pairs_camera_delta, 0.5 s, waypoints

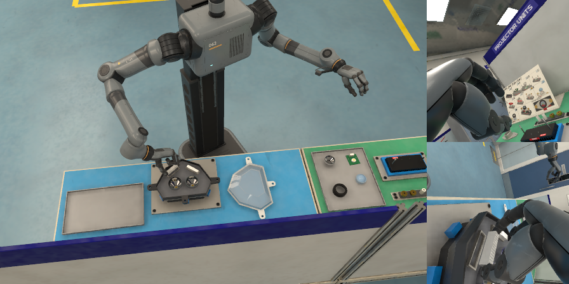R -176 112 1570, 37 78 51, 79 -55 27, 33, tips 17 12 124, 26 78 125, 6 45 63, -14 43 56. L 638 -217 1606, 46 88 14, -34 3 94, 31, tips 17 -23 123, 26 -71 125, 6 -70 124, -13 -40 67. Base. Camera 2322, -2 -57 -82

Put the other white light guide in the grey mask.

R: position x=+2 y=+12 z=+18 rotation rx=+1.2 ry=-0.5 rz=+1.3 grip=-14 thumb thumb_x=+1 thumb_y=+5 thumb_z=+0 index index_x=+0 index_y=-5 index_z=+0 middle middle_x=+0 middle_y=+0 middle_z=+0 ring ring_x=+0 ring_y=+0 ring_z=+0 | L: position x=+1 y=+0 z=+1 rotation rx=+0.3 ry=-0.1 rz=+0.0 grip=+1 thumb thumb_x=+0 thumb_y=+0 thumb_z=+0 index index_x=+0 index_y=+1 index_z=+0 middle middle_x=+0 middle_y=+0 middle_z=+0 ring ring_x=+0 ring_y=+0 ring_z=+0 | base forward=+0 left=+0 turn_left=-0.1
